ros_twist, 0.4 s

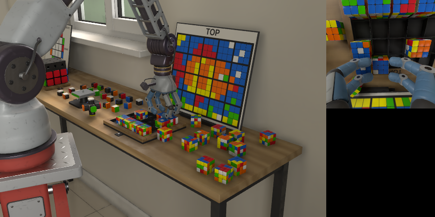R 581 -463 818, 0 0 -100, 93 36 0, 34, tips 18 -25 130, 18 25 131, -18 24 130, -18 -24 131. Base. Camera -568 -62 1286, 89 -31 -34, -34 -94 -2

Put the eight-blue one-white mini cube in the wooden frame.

twist: {linear: {x: -0.035, y: -0.027, z: 0.041}, angular: {x: 0.00, y: 0.00, z: -0.02}}
gripper: {position: 0.035}
thumb: {thumb_x: 0.000, thumb_y: 0.000, thumb_z: 0.000}
index: {index_x: 0.000, index_y: 0.000, index_z: 0.000}
middle: {middle_x: 0.000, middle_y: 0.000, middle_z: 0.000}
ring: {ring_x: 0.000, ring_y: -0.003, ring_z: 0.000}
cmd_vel: {linear: {x: 0.000, y: 0.000}, angular: {z: 0.000}}
